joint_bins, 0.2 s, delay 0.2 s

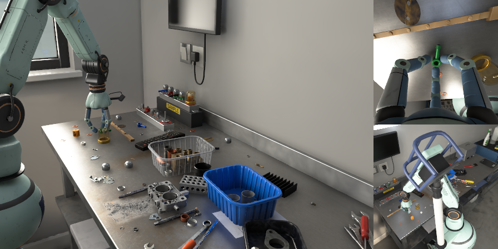R joints -33 16 120 -8 36 169, 325 221 18, 1 1 -100, -64 -77 -1, 24, tips 0 -20 147, 17 10 147, -17 10 147. Torso joints 237. Base. Camera -55 -1033 488, 49 80 -34, 85 -52 1

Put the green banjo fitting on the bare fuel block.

128 128 128 128 128 128 2 128 130 128 126 127 127 131 126 127 128 128 128 128
